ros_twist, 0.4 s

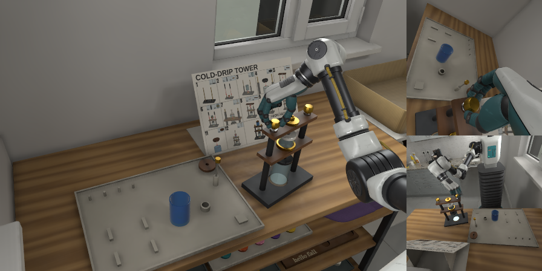R 569 -349 279, 0 0 -100, 56 83 0, 21, tips 14 29 124, 23 64 125, 6 65 125, -10 43 56, -22 42 51. Base. Camera 11 274 825, 66 -45 -60, -54 -84 4

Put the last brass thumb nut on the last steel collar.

twist: {linear: {x: 0.000, y: -0.002, z: -0.001}, angular: {x: -0.01, y: 0.02, z: -1.64}}
gripper: {position: 0.006}
thumb: {thumb_x: 0.000, thumb_y: 0.000, thumb_z: 0.000}
index: {index_x: 0.000, index_y: 0.000, index_z: 0.000}
middle: {middle_x: 0.000, middle_y: 0.000, middle_z: 0.000}
ring: {ring_x: 0.000, ring_y: 0.000, ring_z: 0.000}
little: {little_x: 0.000, little_y: 0.000, little_z: 0.000}
cmd_vel: {linear: {x: 0.000, y: 0.000}, angular: {z: 0.000}}
